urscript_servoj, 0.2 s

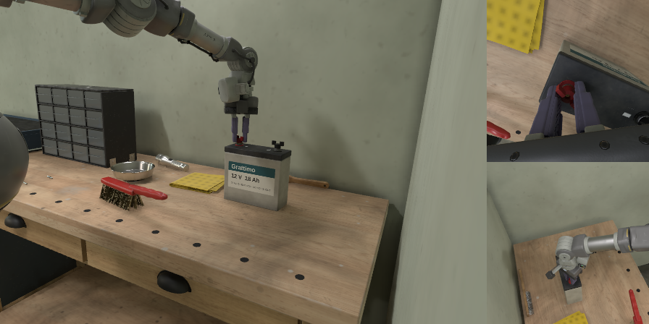R joints 14 86 -24 27 25 69 121, 683 -225 190, 0 0 -100, 56 -83 0, 20. Torso joints 409. Camera -187 -679 375, 86 43 -26, 46 -89 4
servoj([0.2390, 1.5085, -0.4162, 0.4717, 0.4432, 1.2053, 2.1147])
rq_move(200)
set_torso([0.409])

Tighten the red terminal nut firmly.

servoj([0.2397, 1.5127, -0.4229, 0.4617, 0.4497, 1.2119, 2.1763])
rq_move(214)
